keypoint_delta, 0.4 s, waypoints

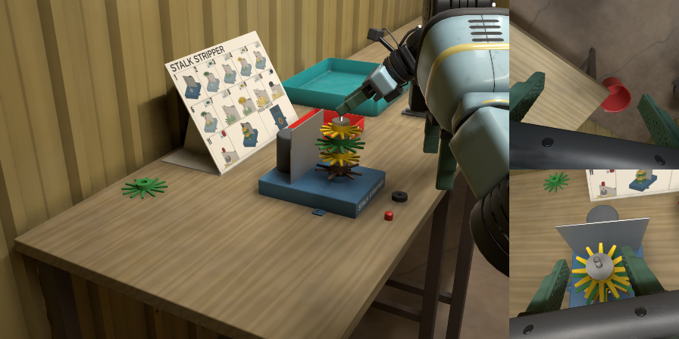R 187 409 1190, -70 65 30, 38 -1 92, 61. L 246 342 743, 0 100 0, -12 0 -99, 110. Base. Camera 629, -1 42 91, 100 2 0

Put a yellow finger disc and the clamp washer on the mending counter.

R491542506
